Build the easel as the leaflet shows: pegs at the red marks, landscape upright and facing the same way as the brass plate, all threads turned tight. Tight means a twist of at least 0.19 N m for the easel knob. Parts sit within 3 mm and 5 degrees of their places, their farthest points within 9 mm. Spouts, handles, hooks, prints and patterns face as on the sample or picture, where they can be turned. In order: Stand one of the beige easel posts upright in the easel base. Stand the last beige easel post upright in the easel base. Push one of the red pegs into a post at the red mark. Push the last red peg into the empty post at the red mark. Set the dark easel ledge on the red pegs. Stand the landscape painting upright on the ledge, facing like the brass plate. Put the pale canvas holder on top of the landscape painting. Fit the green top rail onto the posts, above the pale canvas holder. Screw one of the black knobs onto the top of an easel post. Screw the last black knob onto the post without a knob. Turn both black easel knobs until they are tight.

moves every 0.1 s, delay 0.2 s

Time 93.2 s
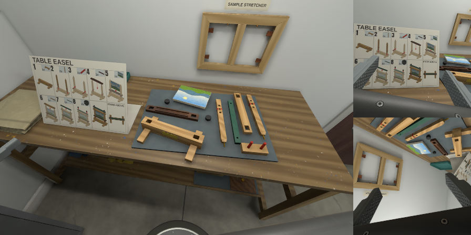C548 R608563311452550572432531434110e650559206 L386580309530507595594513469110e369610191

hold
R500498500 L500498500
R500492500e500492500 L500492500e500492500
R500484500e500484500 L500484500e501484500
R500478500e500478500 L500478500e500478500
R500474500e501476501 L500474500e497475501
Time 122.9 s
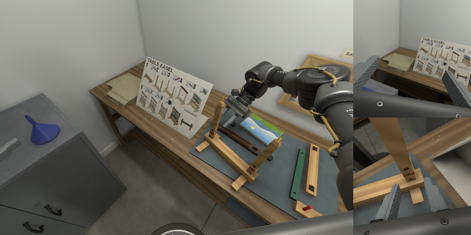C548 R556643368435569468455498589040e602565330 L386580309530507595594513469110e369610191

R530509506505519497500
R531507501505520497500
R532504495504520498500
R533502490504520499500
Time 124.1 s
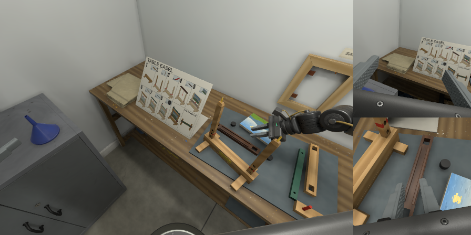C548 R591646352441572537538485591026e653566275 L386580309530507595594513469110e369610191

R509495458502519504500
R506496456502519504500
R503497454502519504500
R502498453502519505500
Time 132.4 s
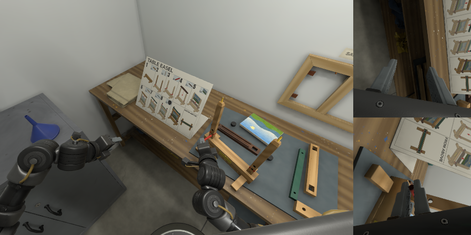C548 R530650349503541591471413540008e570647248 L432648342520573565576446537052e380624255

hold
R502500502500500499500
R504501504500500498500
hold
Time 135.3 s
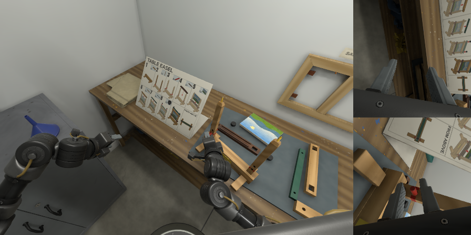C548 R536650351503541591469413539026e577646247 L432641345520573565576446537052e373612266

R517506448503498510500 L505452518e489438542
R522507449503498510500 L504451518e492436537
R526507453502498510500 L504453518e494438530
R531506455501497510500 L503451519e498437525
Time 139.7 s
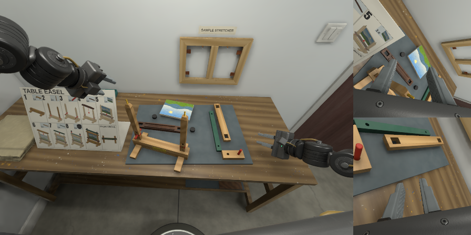C548 R598652352456558569519431570026e655574260 L437587366520573565576446537052e369546295

R498499501 L497500499 B503500493
B514500489
B530499478
R500503503499500500500 B544499466
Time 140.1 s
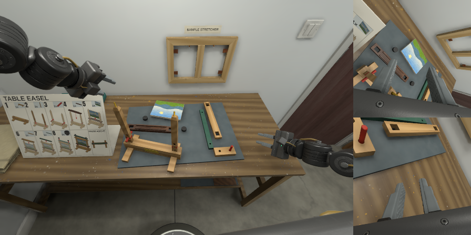C548 R598651352456557569519431570026e655574262 L436587366520573565576446537052e369546298

L502504508 B551498461
R501503503 B553498460
B548498464
B535499474
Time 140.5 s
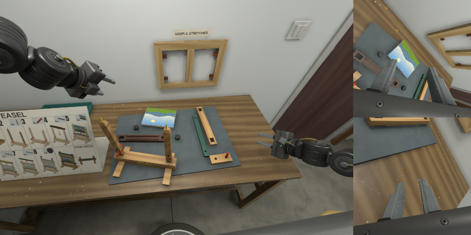C548 R598652352456558569519431570026e655574260 L436588365520573565575446537052e369546294

B520500485
R499497497 L499497495
hold
L499498496
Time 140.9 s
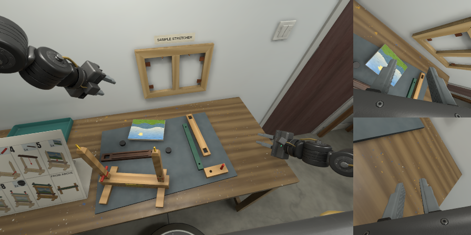C548 R598652351456558568519432571026e655574259 L436588365520574565576446537052e369546293

hold
hold
hold
hold
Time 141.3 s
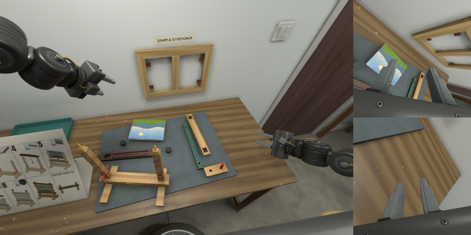C548 R598651352456558569519431570026e655574261 L436587365520573565575446537052e369546295

R500499499
hold
hold
R492501494496499502500 L503510496497497498500e500499500
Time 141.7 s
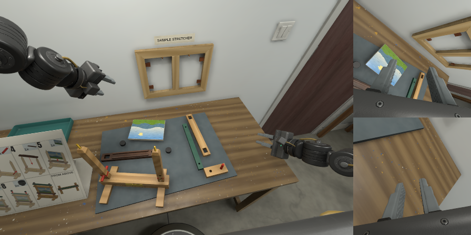C548 R598652352456558569519431570026e655574261 L436587366520573565575446537052e369546295

R483500487493499505500 L506520489494494495500e502494501
R474500480489499508500 L508529484491491493500e504494503
R469500475487498510500 L509536482489489492500e506501506
R467500474486498511500 L509539482488487492500e510508510
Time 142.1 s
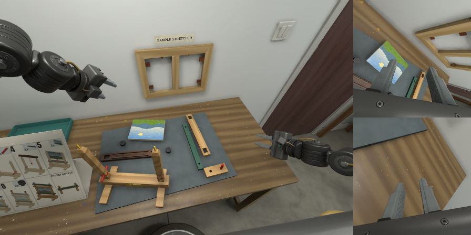C548 R594652349453560565521436574026e655573261 L437591363520575563572445543052e369545295

R465501474485498511500 L509541482487487493500e510509510
R465500475485498511500 L509540483487487494500e512505511
R466499475486498511500 L509539484487487495500e514508513
R465500474485497511500 L509540484487487496500e515515513
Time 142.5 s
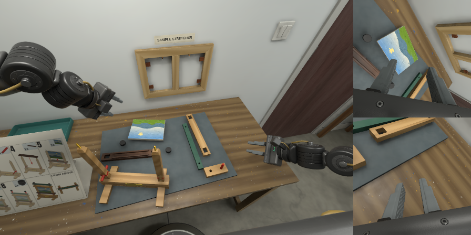C548 R578652337441564550528459587026e654576262 L442610355518584551554448566052e374547299

R464499476485497511500 L509539485487486496500
R465500479486498511500 L508539487487486497500e516514513
R466500481487498510500 L508539487486486498500e519507514
R472500484489498509500 L508538489487486499500e520510513
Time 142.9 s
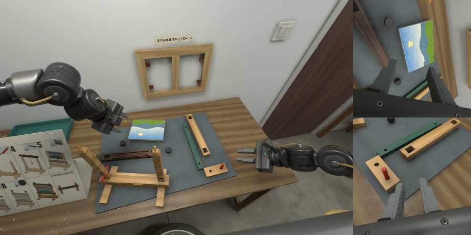C548 R563652327429562534530483594026e652583263 L446627348514592537535460585052e380554305

R481499489492499506500 L508537490487486500500
R490501493496499503500 L506539490487485501500
R496500498 L505539491487485502500
R500499501500500500500 L505536493488486503500e525518511
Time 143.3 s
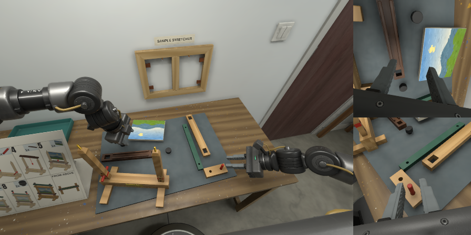C548 R553653322422558524529499596026e649589264 L449643344510597523518475595052e387559309

L504534494489487503500e527509512
L503527495491489503500
L502519497493492503500
L500511497
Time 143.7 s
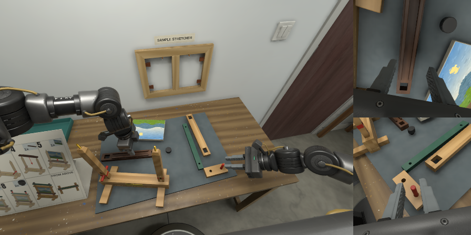C548 R552652321422558524529500596026e649589264 L451659341502600505495495600052e400566314

L500503500
hold
L500500500500500500500
R499501500
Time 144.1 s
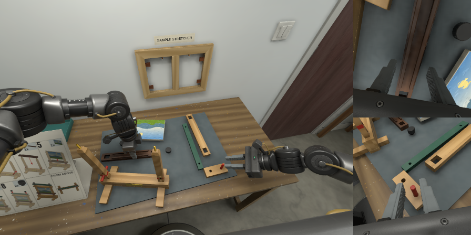C548 R553652321422558524529500596026e649589264 L451663340500600500491500600052e403568315

R496507500
R494513500
R493515501
R493514501
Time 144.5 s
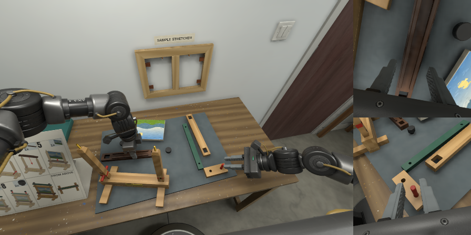C548 R551655321422558524529500596026e648592264 L451663340500600500490500600052e403568315

R495509500
hold
hold
R500500500501501501474
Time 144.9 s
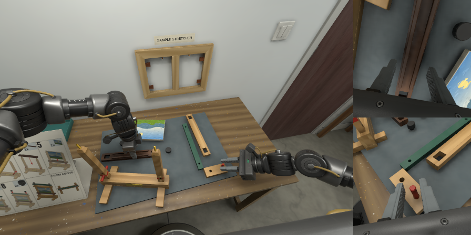C548 R549659321422558524529500596026e646596264 L451663340500600500490500600052e403568315

hold
R500500500500500500500
hold
hold
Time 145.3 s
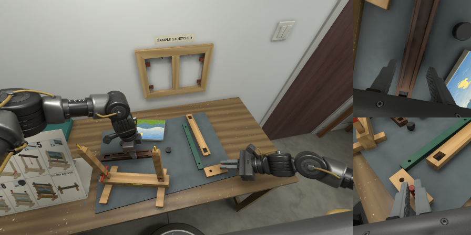C548 R549659322421557524530500596008e646596264 L451663340500600500490500600052e403568315

hold
R500488499
R500476499501500500500
R496475498506498500500
R490481495512496500500
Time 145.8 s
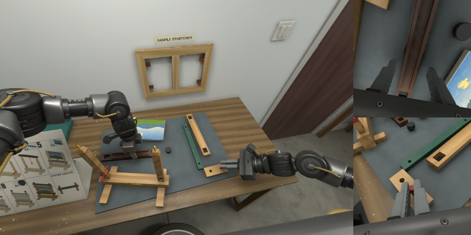C548 R549655321422557525530500596008e647593264 L451663340500600500490500600052e403568315

R485487492517496500500
R482492490519496499500
R480497489519496499500
R479500487519496498500
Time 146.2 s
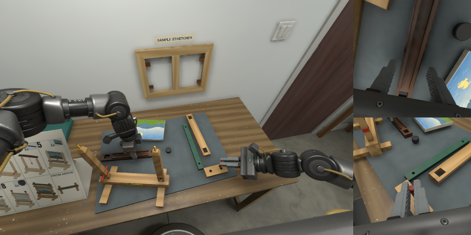C548 R545648319421552531525481595008e648594261 L451663340500600500490500600052e403568315

R479502486520496498500
R479503486519496498500
R479505485519497497500
R478505484519497496500
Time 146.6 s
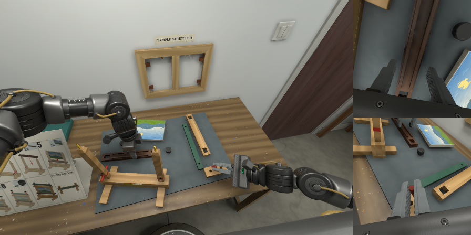C548 R536648314420544540518454587008e644603254 L451663340500600500490500600052e403568315

R478504482519497495500
R477504482519497495500
R476503482519497495500
R474503481519497494500
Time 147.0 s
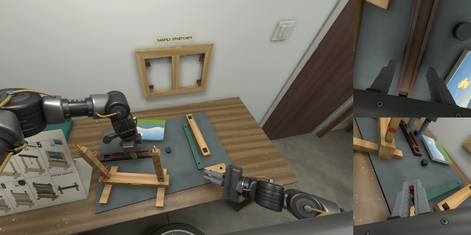C548 R526650307420537548510431572008e636614243 L451663340500600500490500600052e403568315

R473502481518497493500
R472501481518498493500
R470500481518498493500
R468500481519498492500
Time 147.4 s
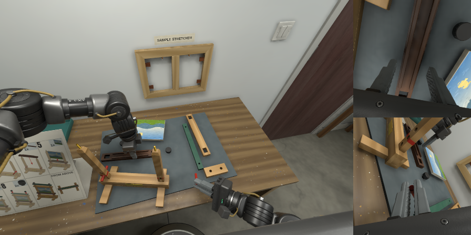C548 R515651299421531553501414551008e624625230 L451663340500600500490500600052e403568315

R465499483518497491500
R462498485517497491500
R460498489517498491500
R460498493516498491500e457515488
